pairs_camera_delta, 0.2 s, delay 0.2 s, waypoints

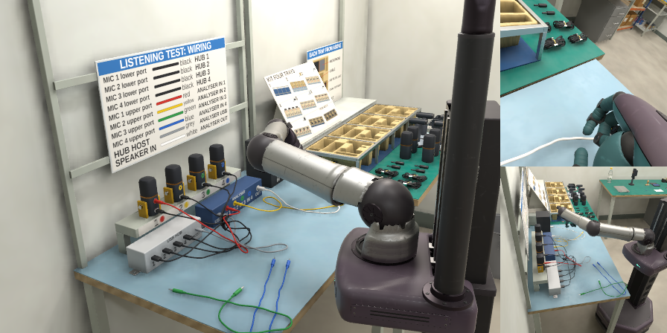R 214 51 1731, 6 84 53, 99 2 -14, 8, tips 17 30 107, 18 63 108, 6 44 74, -10 40 66, -21 40 59. Base. Camera 729, -4 -93 -35

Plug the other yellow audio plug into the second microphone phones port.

position x=+41 y=+35 z=-40 rotation rx=+0.3 ry=+28.2 rz=+11.2 grip=-1 thumb thumb_x=+1 thumb_y=+0 thumb_z=+0 index index_x=-1 index_y=+0 index_z=+0 middle middle_x=+0 middle_y=+0 middle_z=+0 ring ring_x=+0 ring_y=+0 ring_z=+0 little little_x=+0 little_y=+0 little_z=-1 | base forward=+0 left=+0 turn_left=+0.0
